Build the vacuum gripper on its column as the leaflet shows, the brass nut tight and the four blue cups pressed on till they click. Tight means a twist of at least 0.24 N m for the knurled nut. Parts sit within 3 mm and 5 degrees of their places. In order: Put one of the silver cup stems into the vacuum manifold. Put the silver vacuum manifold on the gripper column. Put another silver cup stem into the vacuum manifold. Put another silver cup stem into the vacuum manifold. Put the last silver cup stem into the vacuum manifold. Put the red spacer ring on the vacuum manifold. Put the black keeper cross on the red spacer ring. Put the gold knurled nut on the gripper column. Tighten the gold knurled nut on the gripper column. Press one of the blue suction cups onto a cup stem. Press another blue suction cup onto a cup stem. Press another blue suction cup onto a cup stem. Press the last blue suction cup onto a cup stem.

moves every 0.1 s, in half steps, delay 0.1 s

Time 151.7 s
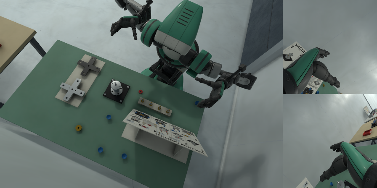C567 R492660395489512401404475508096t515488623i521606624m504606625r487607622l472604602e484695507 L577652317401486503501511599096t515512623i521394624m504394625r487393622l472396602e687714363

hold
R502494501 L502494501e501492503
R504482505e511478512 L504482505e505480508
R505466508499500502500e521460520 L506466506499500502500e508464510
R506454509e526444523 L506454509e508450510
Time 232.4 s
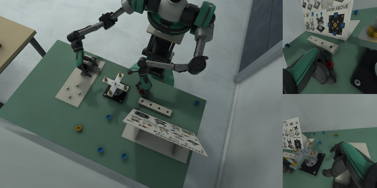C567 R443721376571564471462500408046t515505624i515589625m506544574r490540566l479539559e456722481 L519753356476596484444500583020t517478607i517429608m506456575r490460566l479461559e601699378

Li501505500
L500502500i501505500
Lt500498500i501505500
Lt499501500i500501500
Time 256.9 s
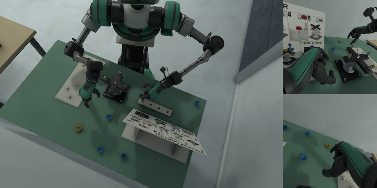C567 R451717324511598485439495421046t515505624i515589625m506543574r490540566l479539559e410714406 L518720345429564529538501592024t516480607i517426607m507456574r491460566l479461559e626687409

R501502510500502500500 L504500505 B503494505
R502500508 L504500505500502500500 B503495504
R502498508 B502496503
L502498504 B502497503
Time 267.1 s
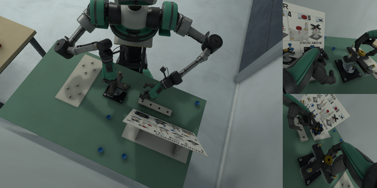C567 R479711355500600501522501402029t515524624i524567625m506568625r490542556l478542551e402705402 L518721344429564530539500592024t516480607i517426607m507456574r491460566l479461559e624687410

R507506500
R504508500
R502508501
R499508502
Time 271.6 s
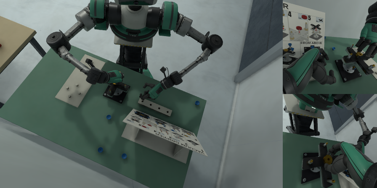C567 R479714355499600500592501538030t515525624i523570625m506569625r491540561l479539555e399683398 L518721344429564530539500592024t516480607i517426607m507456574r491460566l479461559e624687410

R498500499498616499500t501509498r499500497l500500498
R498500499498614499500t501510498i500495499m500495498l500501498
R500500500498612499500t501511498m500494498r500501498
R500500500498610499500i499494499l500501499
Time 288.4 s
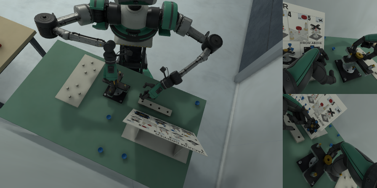C567 R479715355499600501525501403036t516521624i524573625m507572625r490543556l478542550e392663407 L518720345429564529539500592024t516480607i517426607m507456574r491460566l479461559e624687410

R500498500501394498500t500499500l501497503e461526547
R500498500499398497500m500501500r500498506l500499504
R500498500499400497500r500499504l500499503
R501498498502400497500l501499505
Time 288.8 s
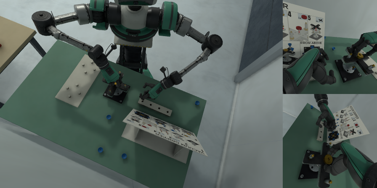C567 R479715355498600500583501444038t516520624i524573625m507573625r490541561l478540554e388668413 L518720345429564529539500592024t516480607i517426607m507456574r491460566l479461559e625687410

R501498498502398497500i500501500r500500502l501499504
R501498498502392497500l501500504
R502498501501386498500t499501500i500498500m500498500r500499504
R502498501501382498500t499504500i500495500m500495500e564512427
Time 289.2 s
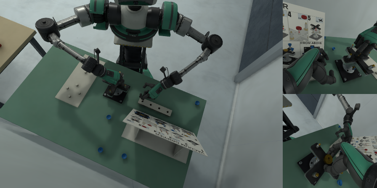C567 R479715355499600499599501517038t515520624i524573625m507573625r490541564l479539559e394673403 L518720344429564529539500592024t516480607i517426607m507456574r491460566l479461559e625687410

R503498499503386499500m500500501
R503498499503424499500i500501500m500501500
R502500501503468499500t500503501i500501500
Rt501500500i500498500m500498499
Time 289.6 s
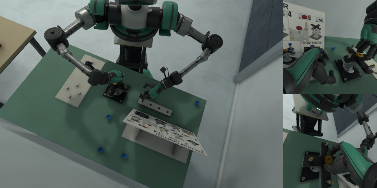C567 R479715355500600500575500566033t515524624i524572625m507573625r490540566l479539559e404674393 L518721344429564530539500592024t516480607i517426607m507456574r491460566l479461559e624687410

Rt501505499i500495499m500495499r500500499l500500499
Rt501510498i499493499m500493499r500500497l500500497
R500500500500506500500t501511498i499494499
R500500500500542500500t501512497i499494499m499493498r500500497l501500497
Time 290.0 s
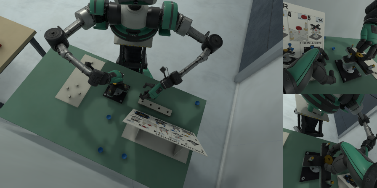C567 R479715355500600500576500565029t515525624i524568625m507570625r490540563l479539557e404674394 L518721344429564530539500592024t516480607i517426607m507456574r491460566l479461559e624687410

R500500500499586502500t501512497i499494499r500500497l501501498e444488552
R498500499497610501500l501501498
R498500499498614499500r500500497l500500498
R498500499498610499500
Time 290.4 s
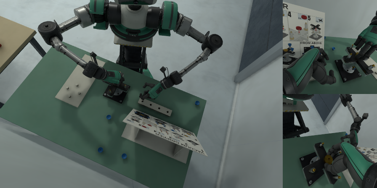C567 R479715355499600500600501502029t515526624i524569625m506570625r491540560l479540554e392672405 L518720345429564529539500592024t516480607i517426607m507456574r491460566l479461559e624687410

R498500499498606499500i499493498r500501497l500500498e464478553
R499500497498602499500
R499500497498598499500
R499500497498598499500t500511498r499501499l500501499
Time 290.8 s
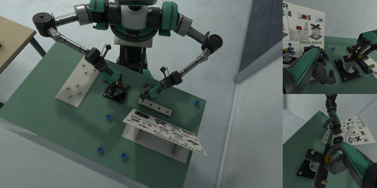C567 R479715355500600500576501435028t516525624i524568625m506569625r491541557l479540553e387668413 L518720345429564529539500592024t516480607i517426607m507456574r491460566l479461559e625687410

R498500499500602500500
R499500497500606500500
R499500497499610502500r500501499l500501499
R498500499497614501500e570466426
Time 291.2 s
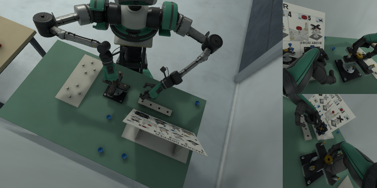C567 R479715355500600501512501401028t515525624i524568625m506569625r490542557l478541552e394664405 L518720345429564529539500592024t516480607i517426607m507456574r491460566l479461559e625687410

R498500499497616501500
R498500499499610502500t499509498i499495499m501496499r500501500e589476429
R498500499502572501500t500503499i500499500m500499500r499500500
R498500499502526501500t501500500i500501500m500501500r500499500e523484486
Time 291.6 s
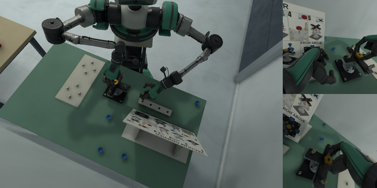C567 R480715355500600500444500417029t514524624i524568625m506569625r490542556l478542551e409659392 L518721344429564530539500592024t516480607i517426607m507456574r491460566l479461559e624687410

R497500501500464500500t502500500i500502500m499502500
R497500501500414500500t501499500i500503500m500503500e430504555
R497502501502388501500t500499500i500503500m500503500
R497500501502382501500t499499500i500503500
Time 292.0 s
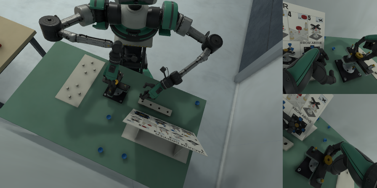C567 R479716355499600501488501401035t515521625i524571625m506571625r490541556l478542551e399660401 L518721345429564530539500592024t516480607i517426607m507456574r491460566l479461559e624687410

R500498500501384498500t500499500e426534577
R499498502499388497500
R502498501499394497500t500499500r500500503l501498502
R500498500499400497500m500501500r500499503l501497503
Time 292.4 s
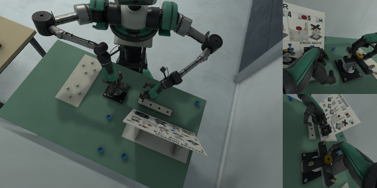C567 R479715355498600501562502421037t515521625i524573625m506572625r490541557l478541551e388666412 L518720345429564529539500592024t516480607i517426607m507456574r491460566l479461559e624687410

R501498498499400497500i500501500r500499507l500498505
R501498498500398496500m501501500
R500498500502396497500l500499503
R500498500501392498500r500500502l501500502
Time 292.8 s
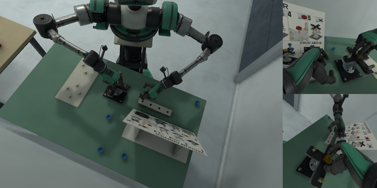C567 R479715355499600500598501481038t515520625i524573625m506573625r490540563l478539557e390671409 L518721344429564529539500592024t516480607i517426607m507456574r491460566l479461559e624687410

R503498499501386498500t500504500i500497500m500497500r500500503l501500503e554514432
R503498499502382497500t500506500i500496500m500499500
R503498499502392497500i500496500m500501500
R502500501501432498500t500505500i499501500
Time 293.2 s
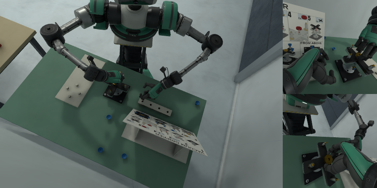C567 R479715355500600500582500557032t515525625i524570625m506573625r490540566l479539559e402674395 L518721344429564529539500592024t516480607i517426607m507456574r491460566l479461559e624687410

Rt500501499i499500500m500499500
Rt499507498i499497499m500496499r500500499l500500499
Rt500511497i500494499m500494499r500500497l500500497
Rt500513497i500494499m500494499l501500497
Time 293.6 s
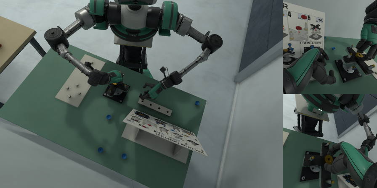C567 R479715355500600500575500566030t516525624i523570625m507571625r490540565l479539558e404675394 L518720345429564530539500592024t516480607i517426607m507456574r491460566l479461559e624687410

Rr500500497
Rr500500497l501501497
R503498502r500500497
Rt500511498m499497499r500500497l500500498
Rt500510498i499497500m499498499r500500497l500500498
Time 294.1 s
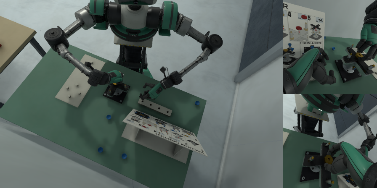C567 R479715355500600500575500566029t516525624i524569625m507570625r490540561l479540554e404675393 L518721344429564530539500592024t516480607i517426607m507456574r491460566l479461559e624687410

Rt500511497m500497499l500500498
Rt500513497i499495499r500501498l500501498
R502498501500528500500e480492516
R502500501500572500500r499501498l500501499
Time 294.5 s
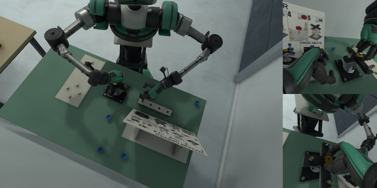C567 R479715355500600500576500565029t516525624i523569625m506570625r491540558l479540552e403674395 L518721344429564530539500592024t516480607i517426607m507456574r491460566l479461559e624687410

R502500501500604500500r499501499l500501499
R500500500498616499500e436486573
R501500498498612499500t501513497r500502499
R501500498498606499500
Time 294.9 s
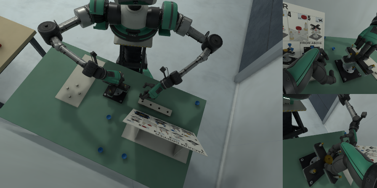C567 R479715355499600500600501497029t515526624i524569625m507571625r490541557l478541551e391671408 L518720345429564529539500592024t516480607i517426607m507456574r491460566l479461559e624687410

R501500498500602500500
R501500498500600500500e492470521
R502500497498598499500
R500500496498600499500
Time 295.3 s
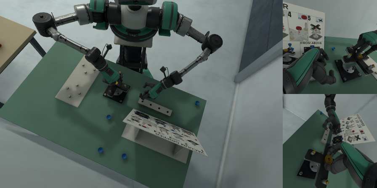C567 R479715356499600500574501432029t516526624i524569625m507571625r490543556l478541551e388666413 L518720345429564529539500592024t516480607i517426607m507456574r491460566l479461559e625687410

R500500496500604500500
R500500496500610500500
R498500496499614502500
R498498496499616502500
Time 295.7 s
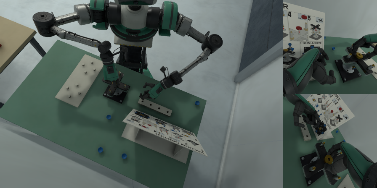C567 R480715356501600500508500400029t515526624i524569625m507571625r490543556l478541551e396662403 L518720345429564529539500592024t516480607i517426607m507456574r491460566l479461559e625687410

R498498496501616503500t502511497i499496499
R499498497501586503500t501505499i500498500m500498500e578484443
R499498497501544503500t500501500i500501500m500501500e543480473
R497498498501482503500t500499500
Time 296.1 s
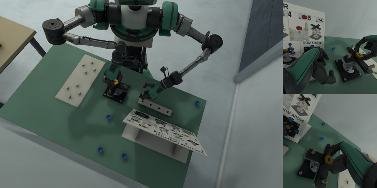C567 R480715355501600500444500417030t515525624i524569625m507571625r490543556l478541551e410659392 L518721344429564530539500592024t516480607i517426607m507456574r491460566l479461559e624687410

R496500500502426501500t500499500i500503500m500502500e441504546
R494502501502394501500t500499500i500503500m500503500
R496500500502384501500
R497500501502384501500m500501500e427530575
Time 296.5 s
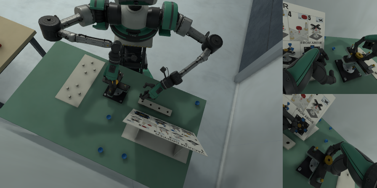C567 R480715355500600500492500400036t516522625i524572625m507573625r490543556l478541551e396662403 L518721345429564530539500592024t516480607i517426607m507456574r491460566l479461559e624687410

R500500500500388500500m500499500
R500498500500394500500t500500499
R498500499501398498500t500498500r500499502l500499501
R498500499501400498500
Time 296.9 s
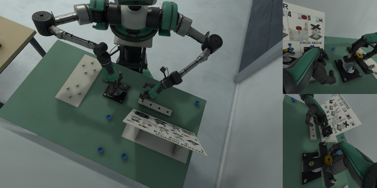C567 R480715355498600500564501424036t516522624i524573625m507573625r490543556l478541551e388667413 L518720345429564529539500592024t516480607i517426607m507456574r491460566l479461559e625687410

R498500499501400498500r500499504l501498502
R500498500501398498500i500501500m500501500r500499504l501499505
R502498501502392497500r500500504l500499504
R503498499502386497500t500503499i500499500m500499500r500499506l500500506
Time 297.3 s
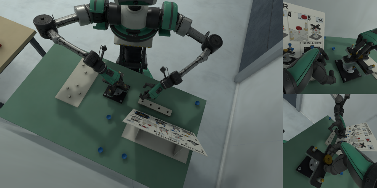C567 R479715355499600499599501484038t515520625i524573625m507573625r490541561l479539555e391672407 L518720344429564529539500592024t516480607i517426607m507456574r491460566l479461559e625687410

R503498499503382499500t500506499i500496500m500496500e566510425
R502498501503384499500t499505500
R502498501503418499500i500496500m500496500
R502500501503464499500t499500500i500499500m499500500
